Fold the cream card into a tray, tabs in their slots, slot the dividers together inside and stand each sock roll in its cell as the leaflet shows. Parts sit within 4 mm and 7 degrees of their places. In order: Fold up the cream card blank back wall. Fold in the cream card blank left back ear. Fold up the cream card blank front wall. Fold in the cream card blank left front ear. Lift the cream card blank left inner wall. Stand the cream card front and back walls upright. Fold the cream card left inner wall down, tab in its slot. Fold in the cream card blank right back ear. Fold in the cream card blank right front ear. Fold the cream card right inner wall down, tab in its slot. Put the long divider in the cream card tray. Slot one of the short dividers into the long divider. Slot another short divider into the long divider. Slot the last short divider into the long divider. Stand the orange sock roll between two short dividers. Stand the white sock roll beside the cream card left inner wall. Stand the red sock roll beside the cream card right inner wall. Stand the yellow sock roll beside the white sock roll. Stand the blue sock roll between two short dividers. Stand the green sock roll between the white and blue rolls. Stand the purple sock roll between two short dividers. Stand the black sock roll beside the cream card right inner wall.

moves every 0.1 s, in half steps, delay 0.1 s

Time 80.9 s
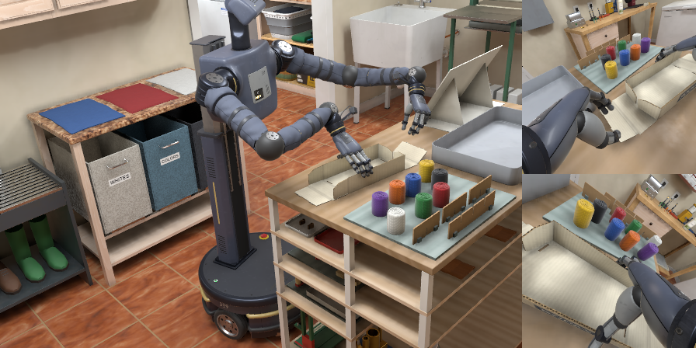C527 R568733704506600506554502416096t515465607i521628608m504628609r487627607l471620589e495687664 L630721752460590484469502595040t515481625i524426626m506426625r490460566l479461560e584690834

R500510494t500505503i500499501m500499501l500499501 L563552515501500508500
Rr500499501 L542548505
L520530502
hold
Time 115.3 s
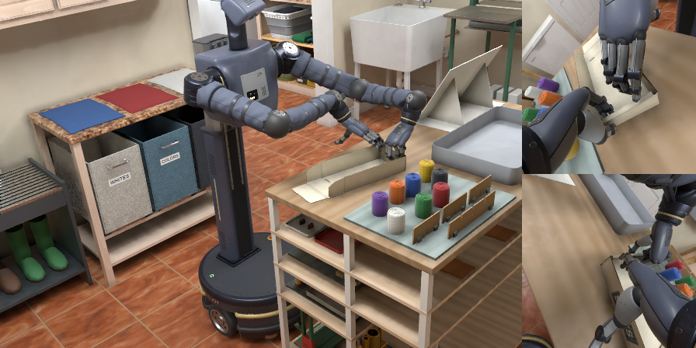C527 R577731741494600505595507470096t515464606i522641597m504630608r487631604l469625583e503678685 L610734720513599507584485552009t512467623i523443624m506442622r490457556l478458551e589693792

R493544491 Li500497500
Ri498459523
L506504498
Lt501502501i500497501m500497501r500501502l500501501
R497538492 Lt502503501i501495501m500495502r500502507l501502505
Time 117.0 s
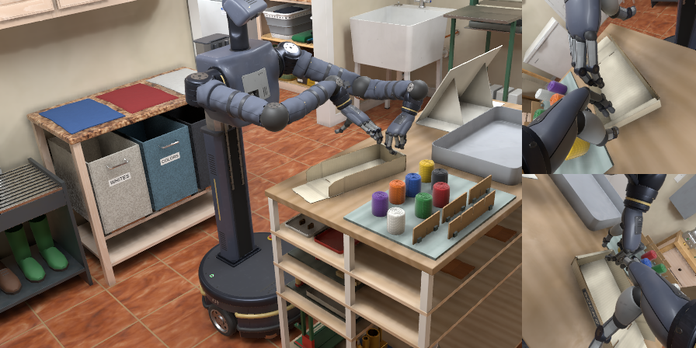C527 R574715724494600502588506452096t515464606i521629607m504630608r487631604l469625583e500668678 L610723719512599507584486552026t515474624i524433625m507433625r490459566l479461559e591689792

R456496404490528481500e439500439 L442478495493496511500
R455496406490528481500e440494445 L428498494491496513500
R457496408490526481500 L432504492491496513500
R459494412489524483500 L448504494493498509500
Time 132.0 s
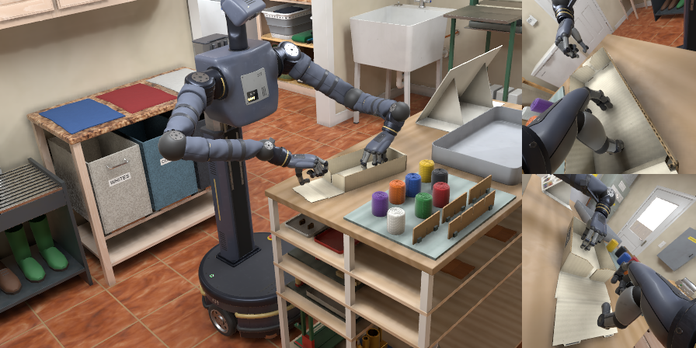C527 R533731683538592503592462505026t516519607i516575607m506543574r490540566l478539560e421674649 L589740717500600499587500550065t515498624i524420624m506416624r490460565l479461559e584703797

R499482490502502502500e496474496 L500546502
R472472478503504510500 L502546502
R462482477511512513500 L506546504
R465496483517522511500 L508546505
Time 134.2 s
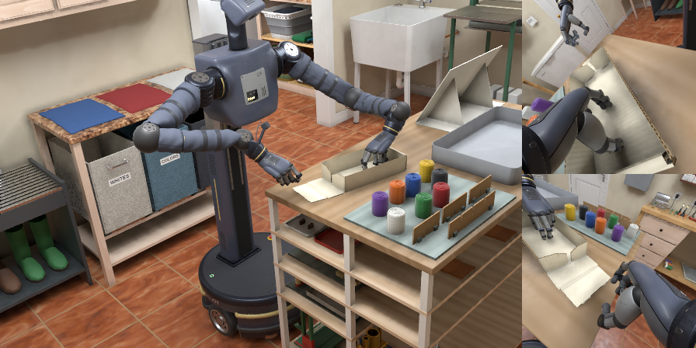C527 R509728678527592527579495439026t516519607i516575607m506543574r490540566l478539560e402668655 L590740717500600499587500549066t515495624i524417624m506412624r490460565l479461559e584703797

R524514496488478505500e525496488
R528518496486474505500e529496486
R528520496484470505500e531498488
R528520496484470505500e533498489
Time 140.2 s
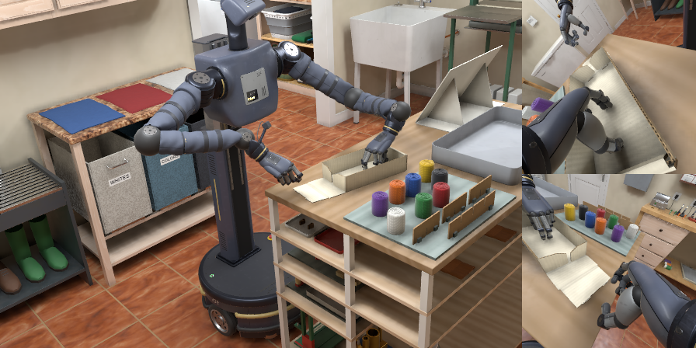C527 R509728678527593527579495439026t516518606i516575607m506543574r490540566l478539560e402670655 L590740717501600499587500550065t515495624i524418624m506413624r490460565l479461559e584703797

R518510497492486503500
R524516496488478503500
R526518496486472505500
R528518496484470505500
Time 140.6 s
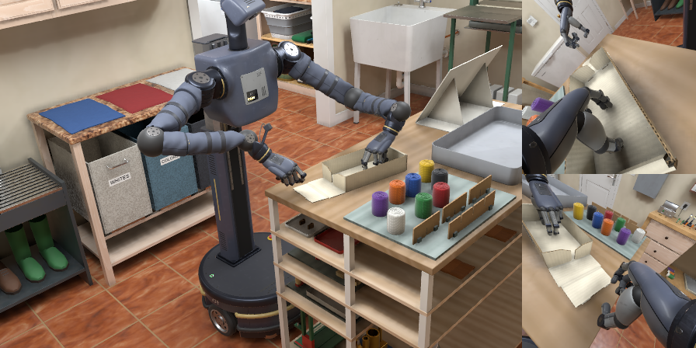C527 R512730678522595523585492449026t516518606i516575607m506543574r490540566l478539560e405671654 L590740717501600499587500550065t515495624i524418624m506413624r490460565l479461559e584703797

R530520496484470505500
R530520496484468505500
R528520496484468505500
R528520496484468505500e537492489
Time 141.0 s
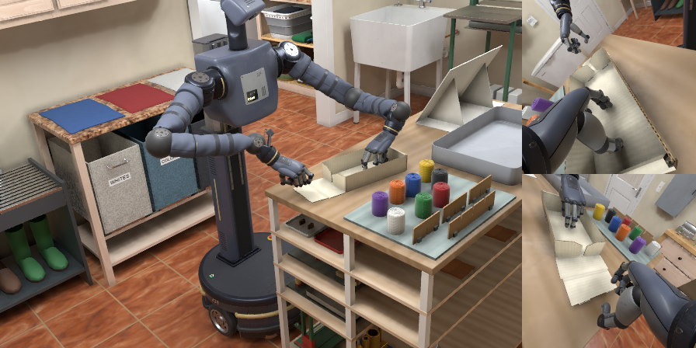C527 R517733678515598515595490471026t516518606i516575607m506543574r490540566l478539560e411672652 L590740717501600499587500550065t515495624i524418624m506413624r490460565l479461559e584703797

R528520496483470507500e539488487
R528520496484470505500
R526520498484472505500
R524516498488476505500
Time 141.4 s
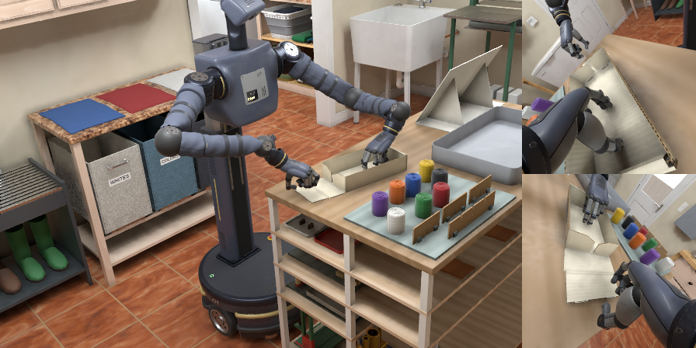C527 R521737677509599505599491494026t516518606i516575607m506543574r490540566l478539560e419670649 L590740717501600499587500550065t515495624i524418624m506413624r490460565l479461559e584703797

R518516495490482503500
R514524497
R510534499
R508532499
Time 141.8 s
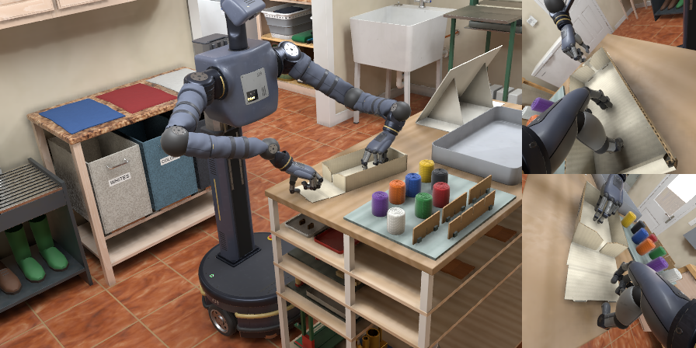C527 R523741677507600500600493506026t516518606i516575607m506543574r490540566l478539560e424670648 L590740717501600499587500550065t515495624i524418624m506413624r490460565l479461559e584703797

R506526497
R508522497 L502548504
R512518499 L500548502
R516512503 L498548502
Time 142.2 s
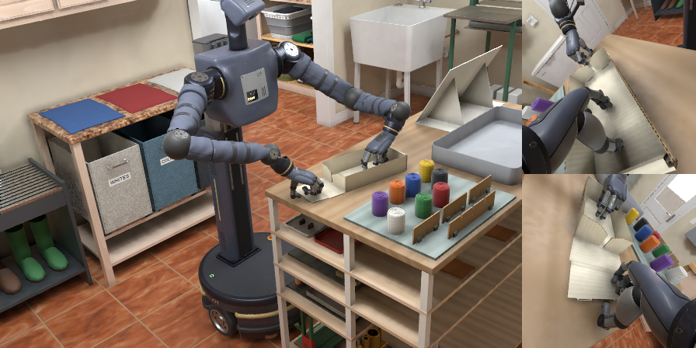C527 R524745677507600500600493505026t516518606i516575607m506543574r490540566l478539560e425673649 L590740717501600499587500550065t515495624i524418624m506413624r490460565l479461559e584703797

R518510505 L496548500
R518510503 L496548500
R516508503502500498500t502501500 L496548500
R518506503502500494500t503501500 L496548500
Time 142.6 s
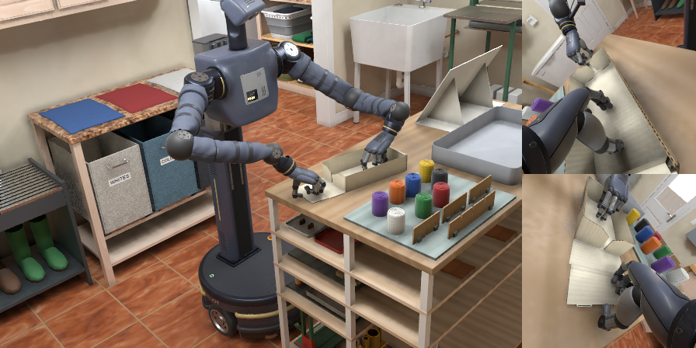C527 R526745678507600500600493505027t515517606i516575607m506543574r490540566l478539560e428674649 L589740717501600499587500550065t514498624i523421624m506415624r490460565l479461559e584703797

R518502505501500490500
R518500505501500488500t504503499
R516498503503500488500t504504499
R516494503503500490500t505505498
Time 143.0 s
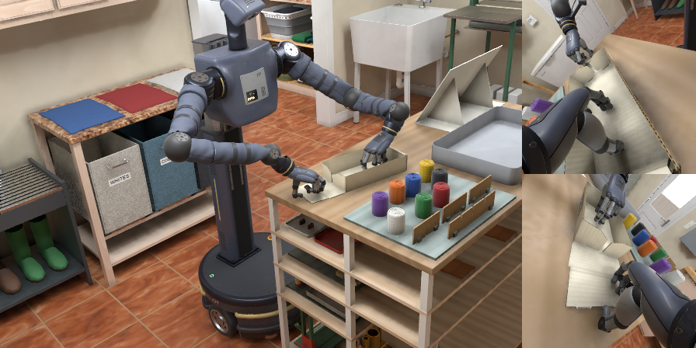C527 R526744679513599500599487505029t514515608i516575607m506543574r490540566l478539560e426675649 L589741717501600499587500550065t515499624i523422624m506417624r490460565l479461559e584703797

R516490505503500490500t505506498
R516486505503500488500t505507497
R517482507501500488500t505508496
R519478508501500490500
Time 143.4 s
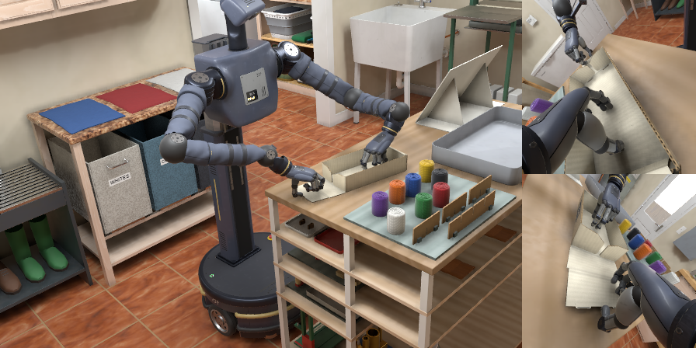C527 R526742678520598500598480506029t515515608i516575607m506543574r490540566l478539560e422676650 L589741717501600499587500550065t515499624i523422624m506417624r490460565l479461559e584703797

R523476510503500490500t505509495
R527476510503500486500
R529478512503500484500t506509495
R533480515503500484500
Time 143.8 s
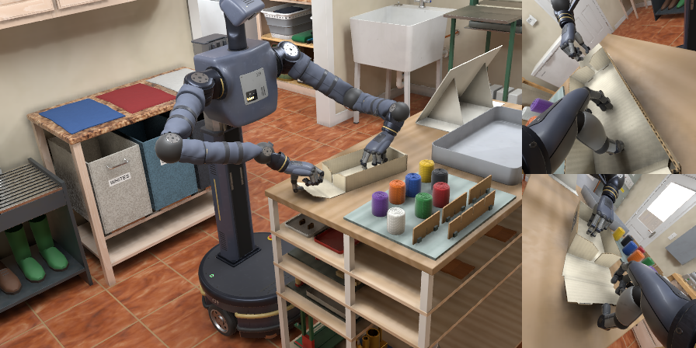C527 R527736679528596501596472506026t516519606i516575607m506543574r490540566l478539560e419676650 L589741717501600499587500550064t514500624i523423624m506417624r490460565l479461559e584703797

R537484515503500486500
R535490515503502488500t504501500
R531492513501502490500t503497502
R531494513501502492500t502496503
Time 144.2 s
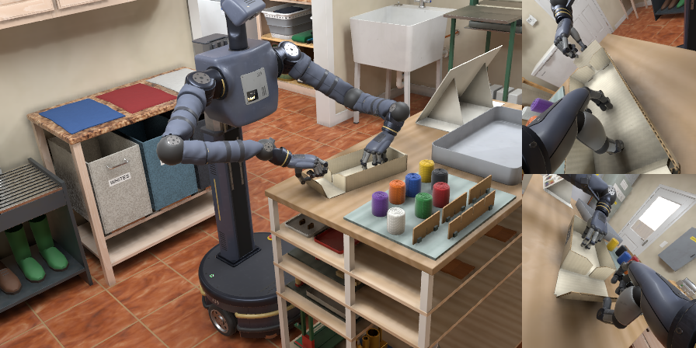C527 R533731682537593502593463506018t519526602i516575607m506543574r490540566l478539560e419678651 L589741717501600499587500550064t514498624i523422624m506416624r490460565l479461559e584703797

R525492508t500495503
R498486494502502502500t499494503e496480496 L502546502
R474478480503506510500t498495503 L504546502
R464484477511516513500 L504546504
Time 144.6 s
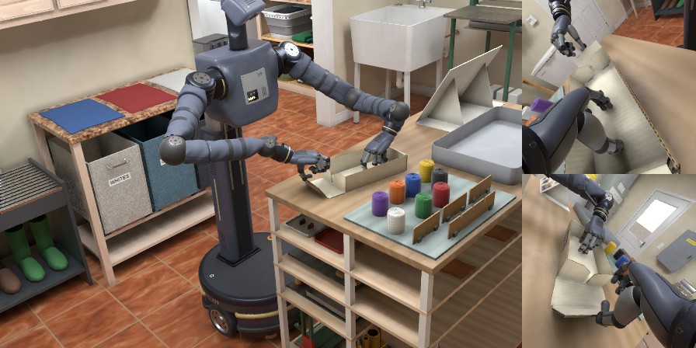C527 R533727683538592502592462505024t519520606i516575607m506543574r490540566l478539560e421679651 L589740717501600499587500550064t515498624i524421624m506415624r490460565l479461559e584703797

R465498483519524512500t498499501 L506546504
R471506486521528510500t498500500 L507548507
R475508488521528510500 L509548509
R477508490521528510500
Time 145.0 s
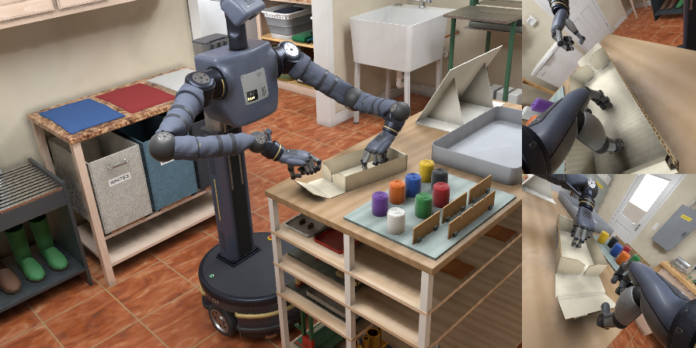C527 R525725680532594508594469484026t517518607i516575607m506543574r490540566l478539560e413675652 L590740717501600499587500549064t515496624i524419624m506414624r490460565l479461559e584703797

R475508490523528510500
R475508490523528510500
R473510490521530512500
R475508490521530512500
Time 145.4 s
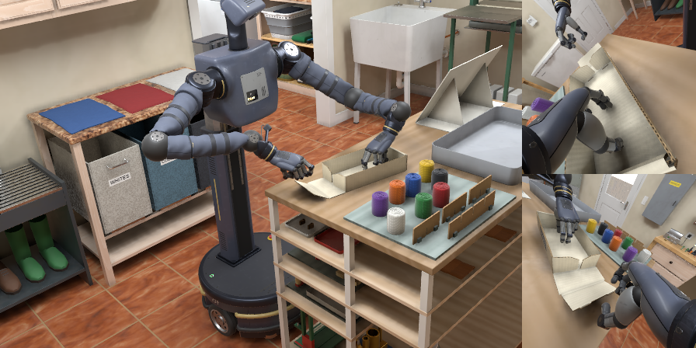C527 R518726679529594517590480460026t516519607i516575607m506543574r490540566l478539560e408675654 L590740717501600499587500549064t515495624i524418624m506413624r490460565l479461559e584703797

R475508490521528510500
R479508490519524508500
R483508493515520507500
hold
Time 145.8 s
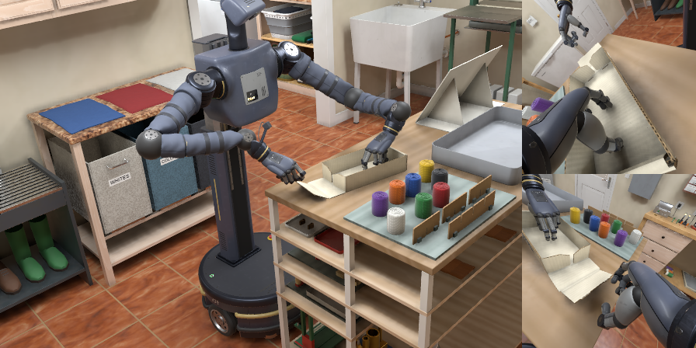C527 R511727678527593525581492442026t516519607i516575607m506543574r490540566l478539560e403674655 L590740717501600499587500549064t515495624i524418624m506412624r490460565l479461559e584703797

R502504496
R506504497502500502500
hold
hold
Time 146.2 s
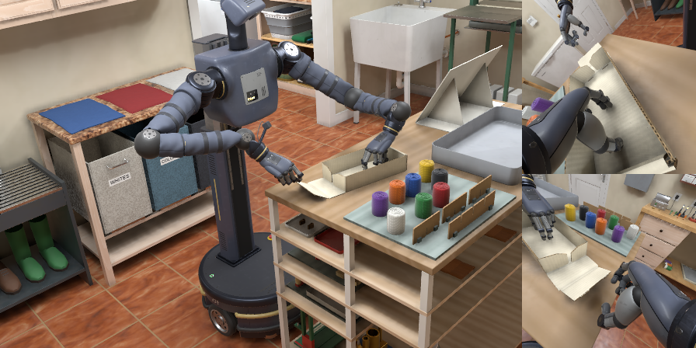C527 R510728678527593527579495439026t516519607i516575607m506543574r490540566l478539560e402673656 L590740717501600499587500550064t515495624i524418624m506412624r490460565l479461559e584703797

hold
Rt501498504i500503506m500500504
Rt502491512i501513514m499505522
Rt503480516i502524516m499522541
Rt499474512i504525510m500554545
Rt498479505i505516503m501553529
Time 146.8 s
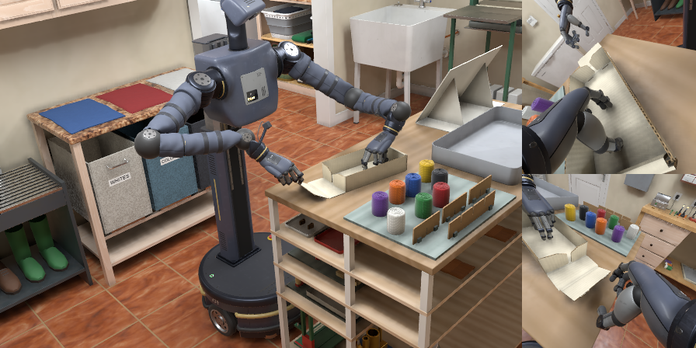C527 R510728678527593527579495439044t518510618i517589622m505548597r490540566l478539560e402673656 L590740717501600499587500550064t515495624i524418624m506412624r490460565l479461559e584703797

Rt498489500i503503500
Rt498496499i504501500m501518500
hold
hold
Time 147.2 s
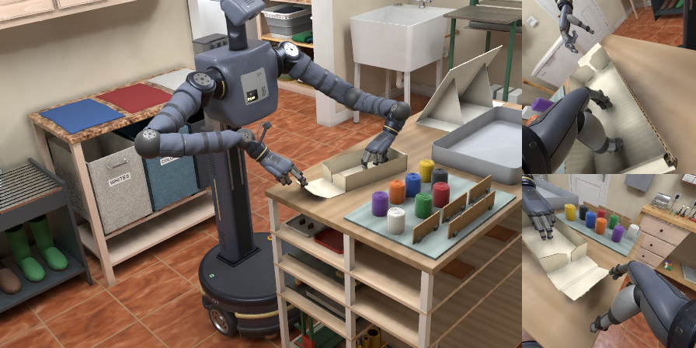C527 R510728678527593527579495439096t516489623i522604625m506601626r490540566l478539560e402673656 L590740717501600499587500550064t515495624i524418624m506412624r490460565l479461559e584703797

Rt500499500
hold
hold
R509518491504508498500t500512502i500493501m500494500
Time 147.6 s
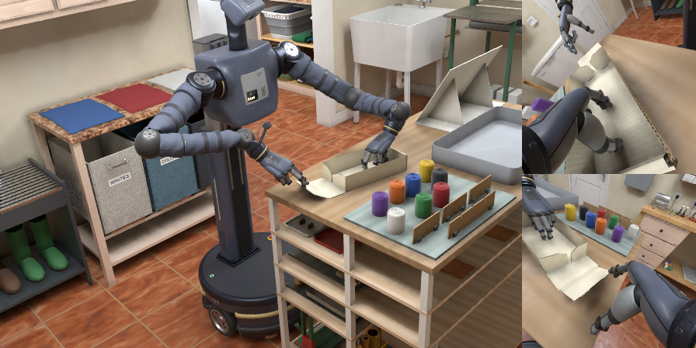C527 R510728678527593527579495439096t515487623i524606624m506606626r490540566l478539560e402673656 L590740717501600499587500550064t515495624i524418624m506412624r490460565l479461559e584703797

R509534485510518497500i500488501m500489500
R508548479516526495500t500511501i500487501m500489500
R510550477517528493500t500510500i500489500m500489500
R519546488512524495500t500509500i500489500m500489500e512528503
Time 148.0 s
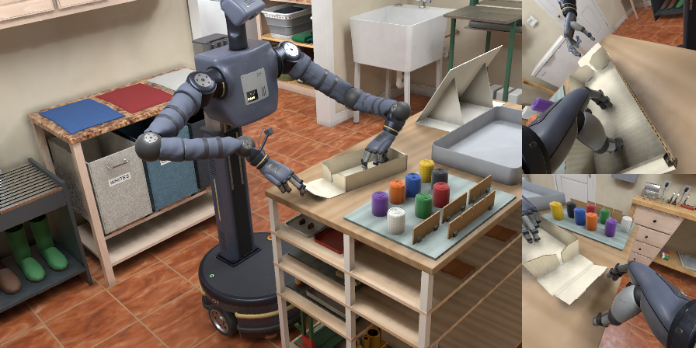C527 R511734675534589530570498428079t515500625i524593626m506595626r490540566l478539560e401676657 L590740717501600499587500550064t515495624i524418624m506412624r490460565l479461559e584703797

R528536502508520497500t500510500i500490500m500488500e526532498
R541524515502516498500t500510500i500489500m500488500
R548512522496514498500t500509500i500491500m500489500
R552508526494514498500t500508500i500495500m500495500
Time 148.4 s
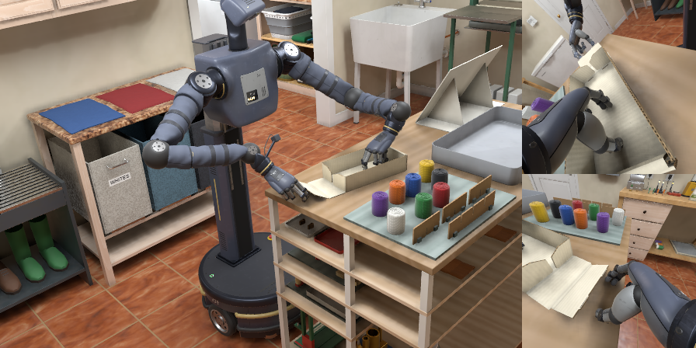C527 R518740677542587527558498418050t515513625i524578626m506579625r490540566l478539560e409686657 L590740717501600498587500550064t515495624i524418624m506412624r490460565l479461559e584703797

R552508526496514498500t500502500i500497500m500496500
R544508522496512498500t500503500
R535506515496508498500t500502499i500497499m500497499l501500499
R527506512494508500500t500511498i500494499m500494499r500501498l501501498
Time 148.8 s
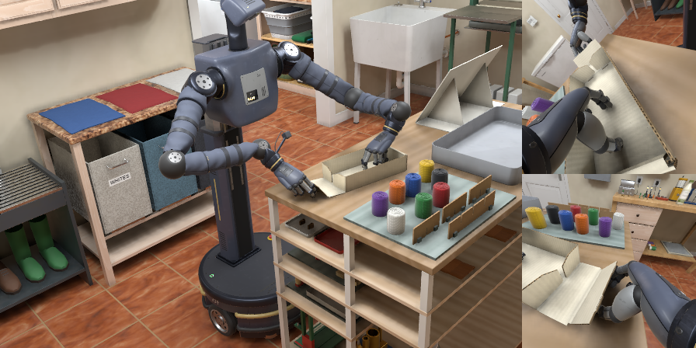C527 R525740682546586521551494414043t515517625i524575626m506575625r490540566l478539560e417694658 L590740717501600499587500550064t515495624i524418624m506412624r490460565l479461559e584703797

R523506510494508500500t500512498i500494499r500500497l501500497
R517502507490508495500t499499500i500502500m500502501r500500501l500500501
R514498503483508491500i500505501l500500501e515520511
R514496505475508488500i500506501r500500502
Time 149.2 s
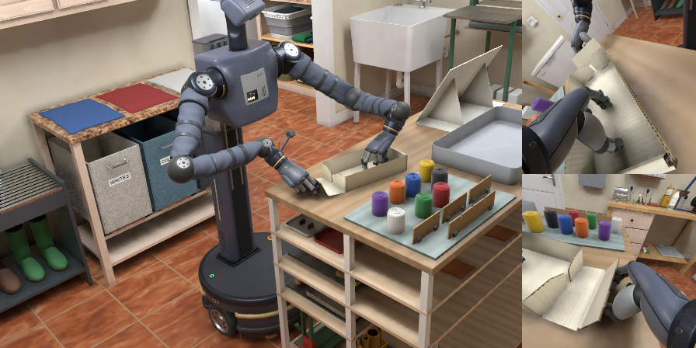C527 R528740684551585510544484412035t515523624i523573625m506573625r490540566l479539559e423700660 L590740717501600499587500550064t515495624i524418624m506412624r490460565l479461559e584703797

R514494505471510488500t500496501i501504501
R515494507469512487500i501503500
R517492507469512487500
R520488506473510490500
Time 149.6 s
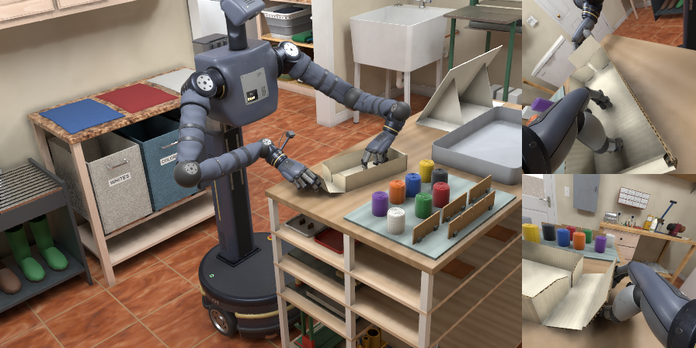C527 R530738684558581490536464414041t515519625i523576626m506575625r490540566l479539559e427706664 L590740717501600499587500550064t515495624i524418624m506412624r490460565l479461559e584703797

R520488506481506492500
R514494501488504495500i501501500
Re508500499
R508504497
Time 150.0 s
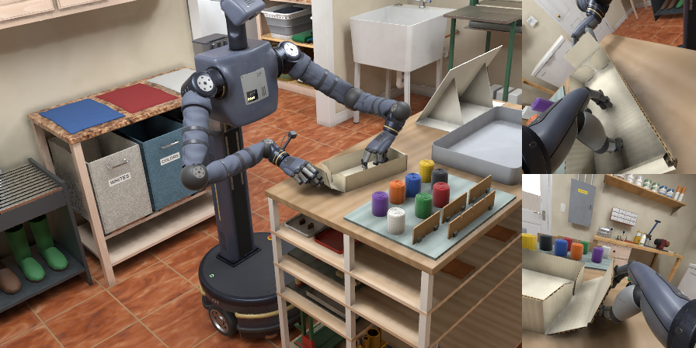C527 R532735685561576477530451418042t515518625i524576625m506575625r490540566l479539559e431711667 L590740717501600499587500550064t515495624i524418624m506412624r490460565l479461559e584703797

Ri501500500
R510502499500498502500
R516494503498494502500
R526486506494490502500
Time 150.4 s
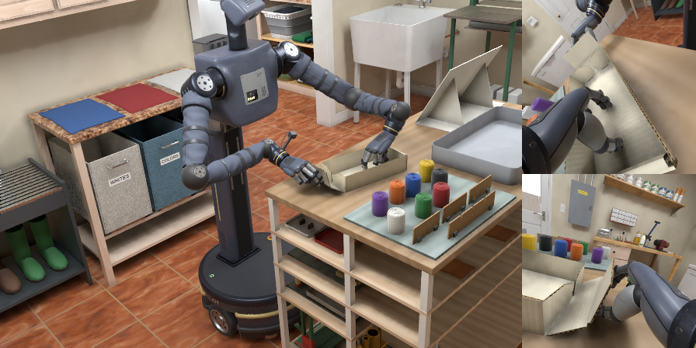C527 R532735685561576477530451418042t515518625i524576625m506575625r490540566l479539559e432710667 L590740717501600499587500550064t515495624i524418624m506412624r490460565l479461559e584703797

R530484506494488502500i501499501
R528486506494484502500
R526490506494482503500i500498500
R528492504494480505500
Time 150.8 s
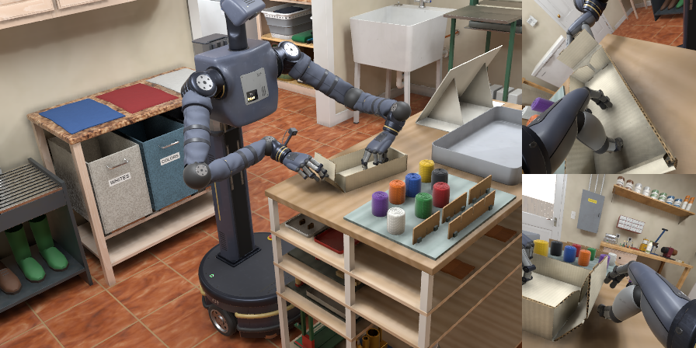C527 R536730687563575479538447424042t515518625i524577626m506575625r490540566l479539559e434709665 L590740717501600499587500550064t515495624i524418624m506412624r490460565l479461559e584703797

R532490503492474505500i500497499
R534488501489468507500e500462472
R535490495485466507500e498456470
R535492493484466505500i500499500e496456472
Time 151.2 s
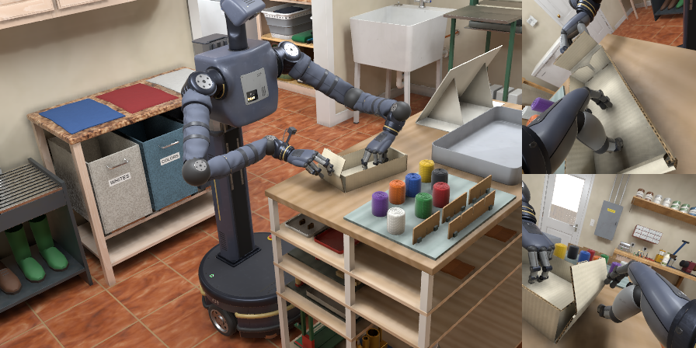C527 R542727688564576486554444437041t515518625i524574625m506575625r490540566l479539559e434704661 L590740717501600499587500550064t515495624i524418624m506412624r490460565l479461559e584703797

R533494491486466503500
R531496492488464505500
R529500494489464507500
R526500496491462507500i500502501
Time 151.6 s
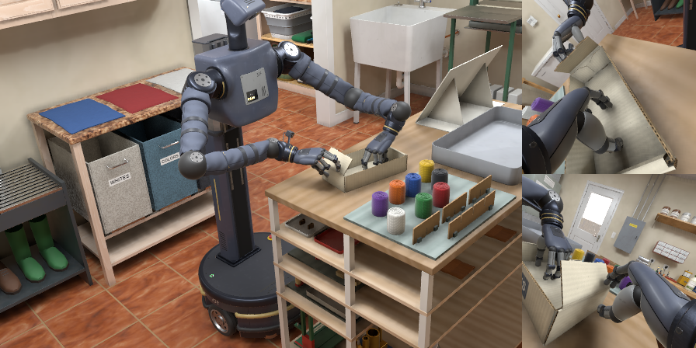C527 R547725688564577494569440460040t515518625i524572625m506575625r490540566l479539559e433695656 L590740717501600498587500550064t515495624i524418624m506412624r490460565l479461559e584703797

R524502496491462507500
R524502498491462507500i501503501e506454480
R524502498491464507500i501502500e514452481
R522504496491464507500e517452483
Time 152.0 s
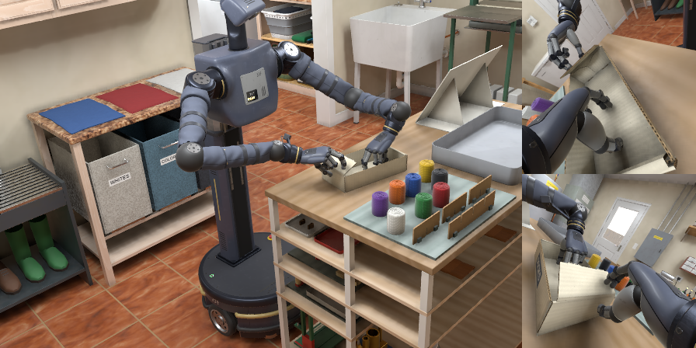C527 R550725688560579506579441484041t515518625i524575626m506575625r490540566l479539559e433686652 L590740717501600498587500550064t515495624i524418624m506412624r490460565l479461559e584703797

R520504496491464509500
R518506497489464511500
R518506499487464511500
R516506497487466511500
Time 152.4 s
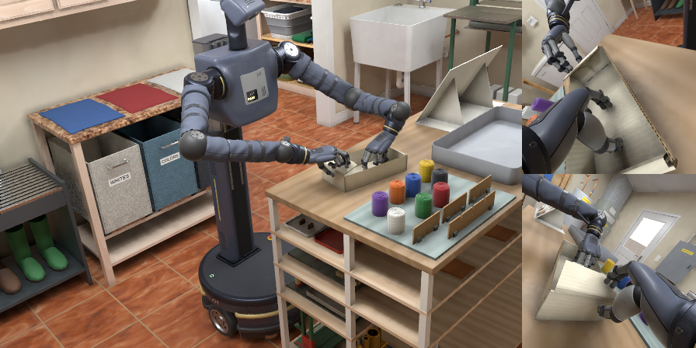C527 R553725688553584514583446510041t515518625i524575626m506574625r490540566l479539559e438675648 L590740717501600498587500550064t515495624i524418624m506412624r490460565l479461559e584703797

R516506497489466511500i499499500
R516506497489466511500
R520510502488470519500
R522514506486478527500
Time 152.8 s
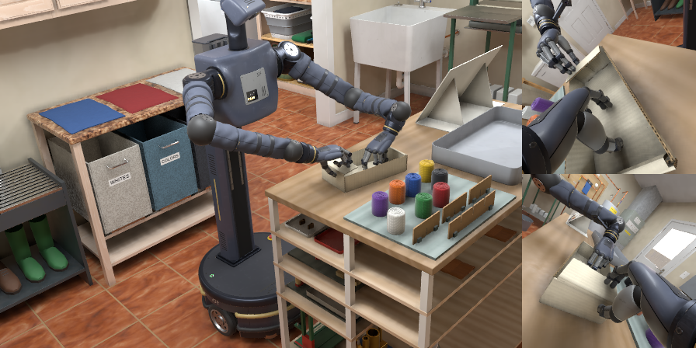C527 R554725689542589519581454535041t515518625i523575626m506574625r490540566l479539559e446662647 L590740717501600499587500550064t515495624i524418624m506412624r490460565l479461559e584703797

R520518506483488531500m500501501
R518520503481494535500
R516520501483498535500
R514518499486500529500t500501499
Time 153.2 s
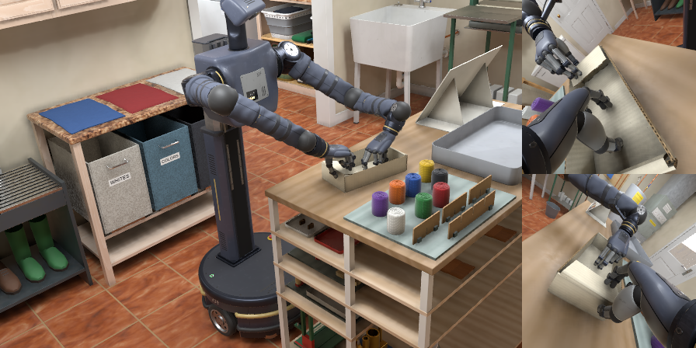C527 R556728690520597510585477547041t515518625i523574626m506575626r490540566l479539559e465641653 L590740717501600499587500550064t515495624i524418624m506412624r490460565l479461559e584703797

R510516497491502517500
R508510497 L504548504
hold
R506506497500500502500t501501500m501500500
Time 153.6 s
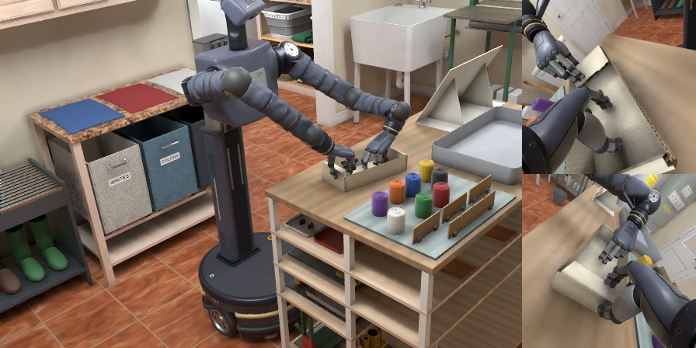C527 R556729690510599505588489547041t515518624i523574626m506575626r490540566l479539559e475631660 L590740717501600498587500550064t515494624i523418624m506412624r490460565l479461559e584703797

hold
hold
R508512499497500508500t500500501i500495500
R510516499493500515500i500494500m499499500
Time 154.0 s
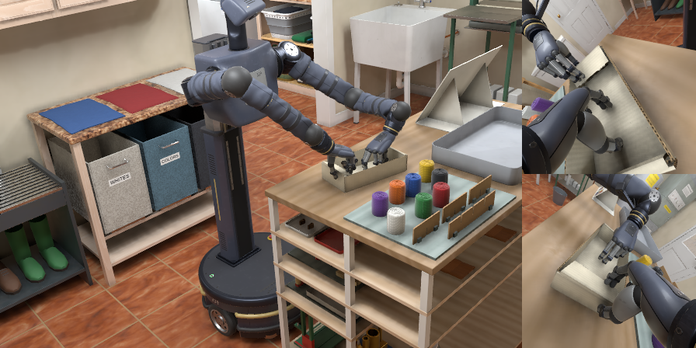C527 R556730690508600504588491547041t515519624i523574626m507576626r490540566l479539559e477630662 L590740717501600499587500550064t515495624i524418624m506413624r490460565l479461559e584703797

R510518499490498519500i500499499e547474544
R506518497490500521500t500508499i500498499m499496499r500500499l500500499e537484535
R502518494490500519500r500500498l500500498e524494522
R503518492491500515500t500508499i500497500m500495499r500500497e519500516
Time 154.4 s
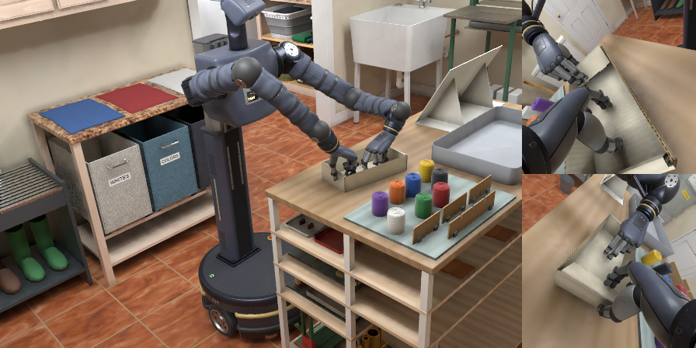C527 R555732690495600497588506547035t515522624i523571625m506573625r490540565l479539559e485626669 L590740717501600498587500550064t515494624i524418624m506412624r490460565l479461559e584703797

R504516494493500511500i500496500m500496499l500501498e513500511
R504512494495500510500t500504499i500496499m500496499r500501498e511500509
R502510494t500506499i500495500m500496500r500501498l500501498e504502502
R502510494t500507499m500496500e498504498
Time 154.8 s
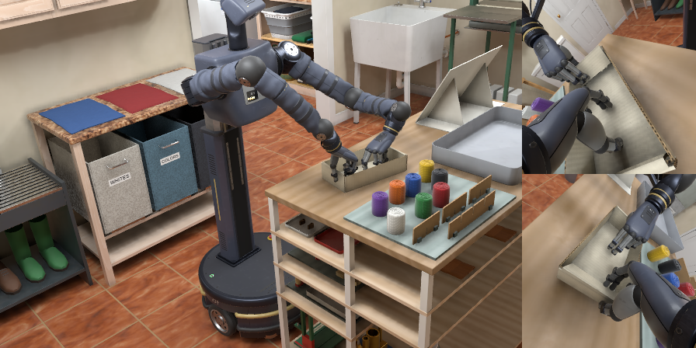C527 R555734689489599493587513547028t515525624i524568625m506569624r490541563l478540557e487626670 L590740717501600499587500550064t515495624i523418624m506412624r490460565l479461559e584703797

Rt500507498i499495499m500496499r500501498l500500498e498506496
R506508497t501508499i499493499m500495499r499501498
Rt501508498i499492498m500494498
Rt501509498r500500498l501500499
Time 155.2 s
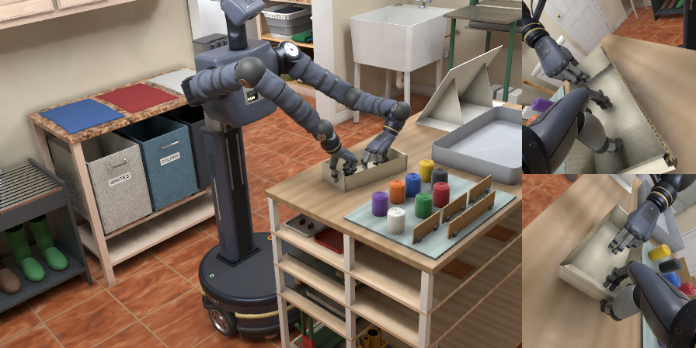C527 R554734689489599493587513547022t515528624i523565625m506566624r490542560l478540555e486627670 L590740717501600499587500550064t515495624i524418624m506412624r490460565l479461559e584703797

R506506497t501512497i499492498m500494498l501501498
Rt501513497i499492498m500494498
Rt501514497i499491498m500493498r500501498
R504506494t502515496i499491497m500493498l500500499
